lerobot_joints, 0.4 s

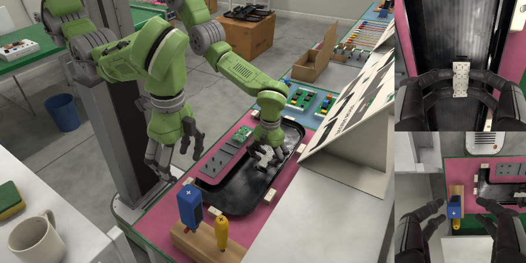R joints 12 -13 81 46 117 151 15, 497 -288 1058, 0 0 -100, -1 100 0, 60, tips 18 -38 147, 18 38 147, -18 38 147, -18 -38 147. L joints -16 22 11 47 151 94 -11, 550 67 797, 3 0 -100, 100 2 3, 23, tips 18 21 131, 18 -18 130, -18 -19 130, -18 20 131. Torso joints 828. Base. Camera 798 -567 1477, -50 58 -64, 79 61 -7
{"right_j1.pos": 12.2, "right_j2.pos": -13.4, "right_j3.pos": 80.9, "right_j4.pos": 46.5, "right_j5.pos": 117.3, "right_j6.pos": 151.2, "right_j7.pos": 14.5, "right_grip.pos": 47, "right_thumb_x.pos": 18.4, "right_thumb_y.pos": -38.1, "right_thumb_z.pos": 146.6, "right_index_x.pos": 18.4, "right_index_y.pos": 37.7, "right_index_z.pos": 146.7, "right_middle_x.pos": -18.4, "right_middle_y.pos": 37.7, "right_middle_z.pos": 146.7, "right_ring_x.pos": -18.4, "right_ring_y.pos": -37.7, "right_ring_z.pos": 146.7, "left_j1.pos": -15.8, "left_j2.pos": 21.6, "left_j3.pos": 11.3, "left_j4.pos": 47.3, "left_j5.pos": 151.3, "left_j6.pos": 93.9, "left_j7.pos": -11.4, "left_grip.pos": 18, "left_thumb_x.pos": 18.4, "left_thumb_y.pos": 20.7, "left_thumb_z.pos": 130.6, "left_index_x.pos": 18.4, "left_index_y.pos": -18.4, "left_index_z.pos": 130.1, "left_middle_x.pos": -18.4, "left_middle_y.pos": -18.7, "left_middle_z.pos": 130.1, "left_ring_x.pos": -18.4, "left_ring_y.pos": 19.9, "left_ring_z.pos": 131.3, "t1.pos": 828.3, "forward.pos": 0.0, "left.pos": 0.0, "turn_left.pos": 0.0}

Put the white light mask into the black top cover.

{"right_j1.pos": 12.2, "right_j2.pos": -13.3, "right_j3.pos": 80.9, "right_j4.pos": 46.5, "right_j5.pos": 117.3, "right_j6.pos": 151.1, "right_j7.pos": 14.6, "right_grip.pos": 48, "right_thumb_x.pos": 18.4, "right_thumb_y.pos": -38.2, "right_thumb_z.pos": 146.6, "right_index_x.pos": 18.4, "right_index_y.pos": 37.6, "right_index_z.pos": 146.8, "right_middle_x.pos": -18.4, "right_middle_y.pos": 37.6, "right_middle_z.pos": 146.8, "right_ring_x.pos": -18.4, "right_ring_y.pos": -37.6, "right_ring_z.pos": 146.8, "left_j1.pos": -15.9, "left_j2.pos": 22.2, "left_j3.pos": 9.8, "left_j4.pos": 46.5, "left_j5.pos": 152.5, "left_j6.pos": 90.5, "left_j7.pos": -9.8, "left_grip.pos": 6, "left_thumb_x.pos": 18.4, "left_thumb_y.pos": 12.8, "left_thumb_z.pos": 126.5, "left_index_x.pos": 18.4, "left_index_y.pos": -5.8, "left_index_z.pos": 123.8, "left_middle_x.pos": -18.4, "left_middle_y.pos": -5.9, "left_middle_z.pos": 123.5, "left_ring_x.pos": -18.4, "left_ring_y.pos": 4.9, "left_ring_z.pos": 123.5, "t1.pos": 828.4, "forward.pos": 0.1, "left.pos": 0.0, "turn_left.pos": 0.0}
